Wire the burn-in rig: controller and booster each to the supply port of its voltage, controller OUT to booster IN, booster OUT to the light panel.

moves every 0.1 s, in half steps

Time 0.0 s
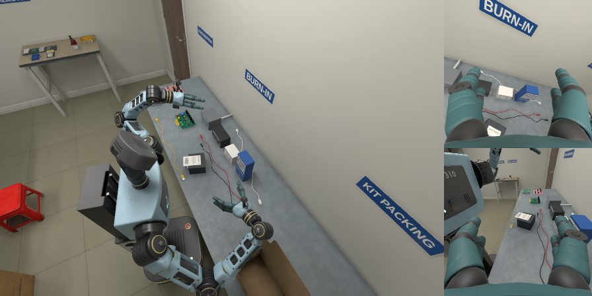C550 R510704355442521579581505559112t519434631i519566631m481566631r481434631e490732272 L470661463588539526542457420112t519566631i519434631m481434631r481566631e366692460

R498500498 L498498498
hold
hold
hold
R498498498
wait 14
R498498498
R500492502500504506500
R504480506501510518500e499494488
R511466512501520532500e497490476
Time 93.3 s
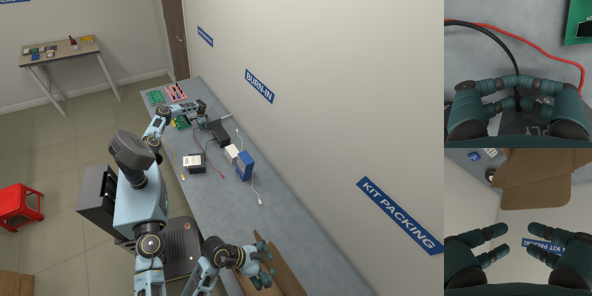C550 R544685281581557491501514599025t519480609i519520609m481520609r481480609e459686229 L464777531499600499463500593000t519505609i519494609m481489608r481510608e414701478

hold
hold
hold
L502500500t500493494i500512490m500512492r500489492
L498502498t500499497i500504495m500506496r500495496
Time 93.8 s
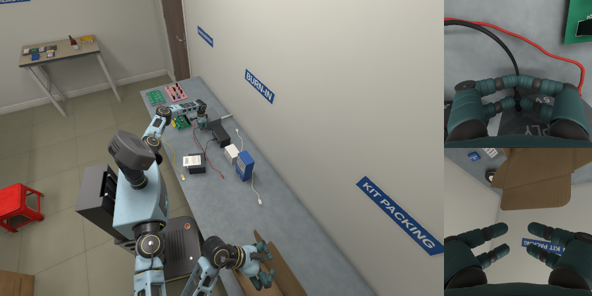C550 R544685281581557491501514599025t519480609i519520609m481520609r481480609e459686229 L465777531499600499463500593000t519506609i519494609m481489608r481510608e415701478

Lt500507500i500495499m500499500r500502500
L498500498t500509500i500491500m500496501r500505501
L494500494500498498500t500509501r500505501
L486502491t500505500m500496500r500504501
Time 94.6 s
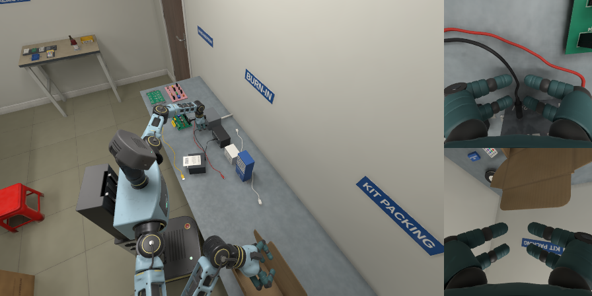C550 R544685281581557491501514599025t519480609i519520609m481520609r481480609e459686229 L462778529500600499462500592015t519515609i519485609m481485609r481516609e410698478

L496498496
hold
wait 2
Lt500495500i500505500m500505500r500495500
hold
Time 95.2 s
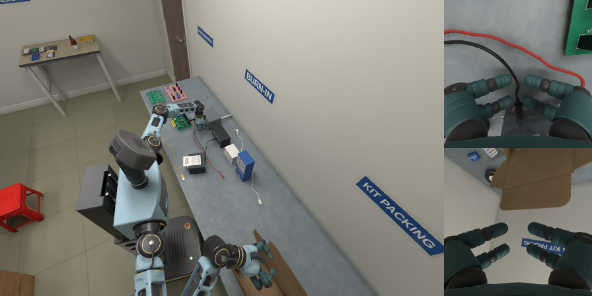C550 R544685281581557491501514599025t519480609i519520609m481520609r481480609e459686229 L461778529500600499462501592013t519515609i519485609m481486609r481514609e409698478

L500500500i500505500m500505500r500495500
Lt500495500i500505500m500505500r500495500
Lt500495500i500505500m500505500r500495500
L498498498i500505500m500500499r500501500
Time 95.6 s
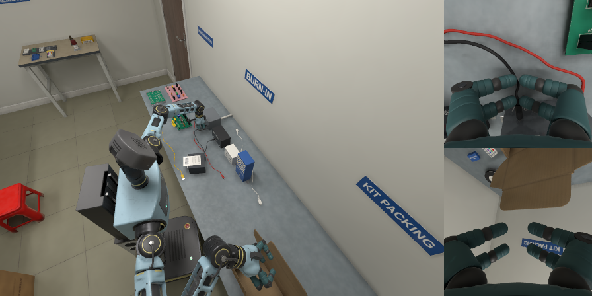C550 R544685281581557491501514599025t519480609i519520609m481520609r481480609e459686229 L461778529500600499462501592000t519508609i519492609m481491610r481509610e410698478

L498498498502502500500t500495500i500505500m500499499r500501499
Lt500495500i500505500
L498498498502502498500t500495500i500506499
L500498498i500505498
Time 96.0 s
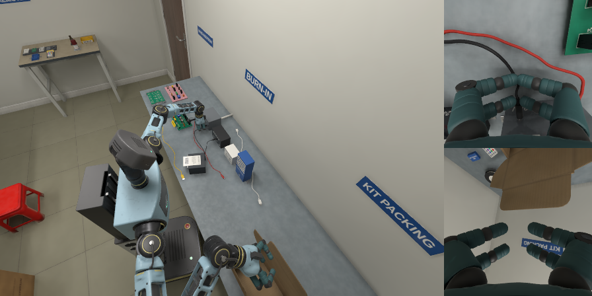C550 R544685281581557491501514599025t519480609i519520609m481520609r481480609e459686229 L461778529500600500463500593000t519505610i519493611m481490609r481510609e409698478

Lt500496496i500507494m500506497r500494497
Lt500492492i500513488m500512492r500488492
Lt500489489i500517483m500515488r500485488
Lt500491492i500515487m500511492r500489492
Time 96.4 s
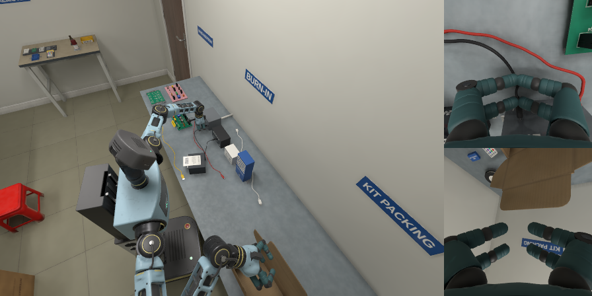C550 R544685281581557491501514599025t519480609i519520609m481520609r481480609e459686229 L461778529501600500463500593000t519504609i519494610m481493607r481507608e409698478

Li500515487r500488491
Lt500493494i500513489m500510493r500490492
Lt500496496i500508493m500506496r500494496
L500494500t500500499i500503497m500501499r500498499
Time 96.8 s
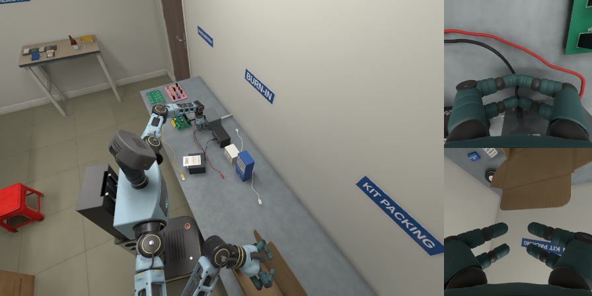C550 R544685281581557491501514599025t519480609i519520609m481520609r481480609e459686229 L461778529501600500463500593000t519505609i519494610m481493608r481507608e409698478

L502488500t500500499i500502497r500499499
L506488502t500500499i500501497
L508490502m500501500
L510494502
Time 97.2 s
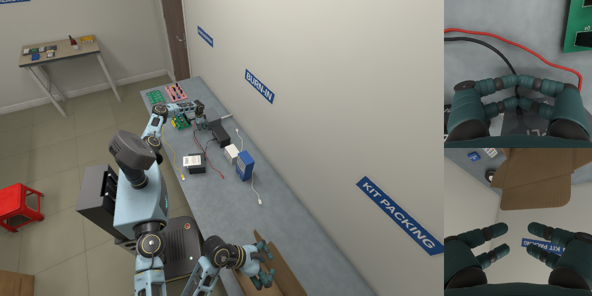C550 R544685281581557491501514599025t519480609i519520609m481520609r481480609e459686229 L462777529500600500463500593000t519506609i519493609m481493608r481508608e409698478

L514496503t500500499
L516498503
L518498503
L518498503
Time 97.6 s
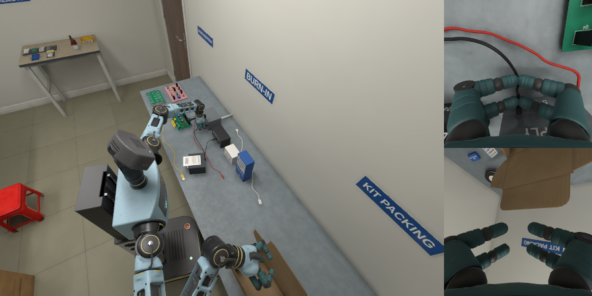C550 R543685281581557491501514599025t519480609i519520609m481520609r481480609e459686230 L462776530500600500462500593000t519507608i519493609m481493608r481508608e410699478

L520498503i500502499
hold
Lt500499500
hold
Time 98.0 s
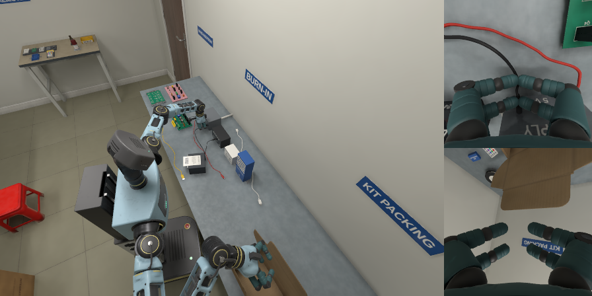C550 R543685281581557491501514599025t519480609i519520609m481520609r481480609e459686229 L463776530501600500462500593000t519507608i519493609m481493608r481508608e411699478

hold
hold
hold
hold
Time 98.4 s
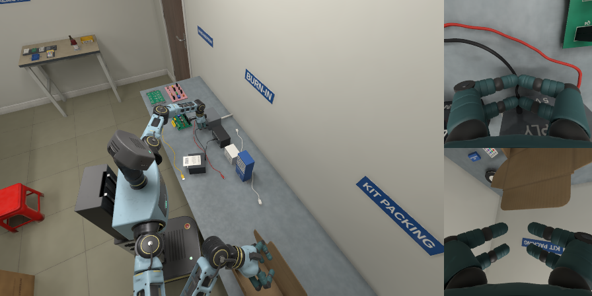C550 R543685281581557491501514599025t519480609i519520609m481520609r481480609e459686229 L463776530501600500462500593000t519506608i519493609m481493608r481508608e411699478

hold
hold
hold
hold
